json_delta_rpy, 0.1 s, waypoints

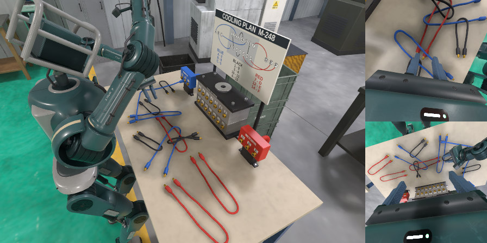R 346 64 486, 0 0 -100, 0 100 0, 110. L 392 203 133, 19 -53 -83, -95 -32 0, 31. Base. Camera 138 -728 808, 32 67 -67, 90 -43 1

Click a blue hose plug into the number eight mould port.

{"right": {"position": {"x": 0.1, "y": 0.0, "z": 0.0}}, "left": {"position": {"x": -45.6, "y": -41.8, "z": -10.2}, "rotation": {"roll": -0.2, "pitch": 0.3, "yaw": -21.2}}, "base": {"forward": 0.3, "left": 0.3, "turn_left": 0.0}}
